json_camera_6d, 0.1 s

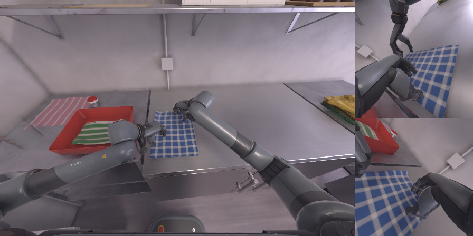R 18 -10 683, -8 62 78, -60 -65 46, 47, tips 17 17 124, 26 79 125, 6 81 125, -16 81 121. L -95 103 588, 9 60 79, -60 67 -44, 50, tips 17 -14 124, 27 -80 125, 6 -80 124, -16 -81 121. Base. Head 0 46. Camera 558, 0 -70 -72
{"right": {"position": [0.018, -0.010, 0.683], "rotation": [-0.793, 0.435, -0.426, -0.604, -0.653, 0.458], "gripper": 0.047, "thumb": [0.017, 0.017, 0.124], "index": [0.026, 0.079, 0.125], "middle": [0.006, 0.081, 0.125], "ring": [-0.016, 0.081, 0.121]}, "left": {"position": [-0.095, 0.103, 0.588], "rotation": [0.797, 0.436, -0.417, -0.597, 0.670, -0.441], "gripper": 0.050, "thumb": [0.017, -0.014, 0.124], "index": [0.027, -0.080, 0.125], "middle": [0.006, -0.080, 0.124], "ring": [-0.016, -0.081, 0.121]}, "base": [0.000, 0.000, 0.000], "head": [0.002, 0.800]}

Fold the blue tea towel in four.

{"right": {"position": [0.036, 0.017, 0.661], "rotation": [-0.852, 0.369, -0.371, -0.520, -0.671, 0.528], "gripper": 0.050, "thumb": [0.017, 0.014, 0.124], "index": [0.026, 0.080, 0.125], "middle": [0.006, 0.081, 0.125], "ring": [-0.016, 0.080, 0.121]}, "left": {"position": [-0.098, 0.109, 0.585], "rotation": [0.866, 0.358, -0.349, -0.497, 0.696, -0.518], "gripper": 0.050, "thumb": [0.017, -0.014, 0.124], "index": [0.027, -0.081, 0.125], "middle": [0.006, -0.080, 0.124], "ring": [-0.016, -0.081, 0.121]}, "base": [0.000, 0.000, 0.000], "head": [0.005, 0.799]}
